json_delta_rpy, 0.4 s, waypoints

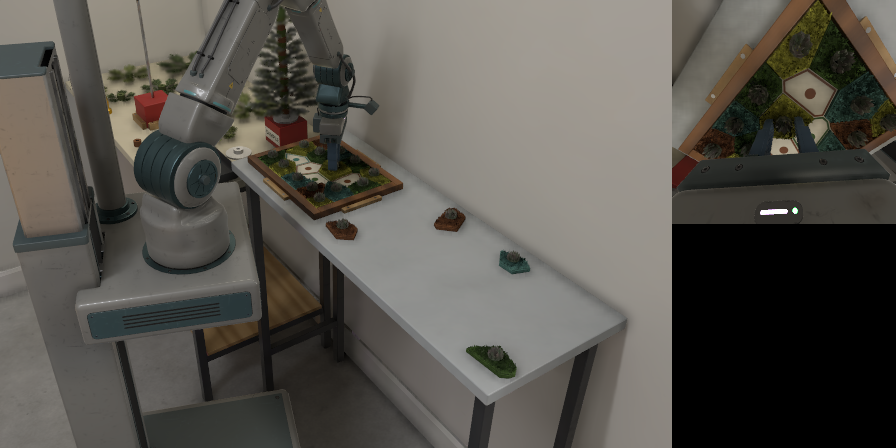R 401 353 814, 0 0 -100, -35 -94 0, 30. Camera 96 -1091 1621, 17 81 -55, 98 -21 -1

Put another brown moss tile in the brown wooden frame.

{"arm": {"position": {"x": 17.4, "y": -22.3, "z": 32.3}, "rotation": {"roll": -0.5, "pitch": -0.4, "yaw": 0.0}, "grip": 0.36}}
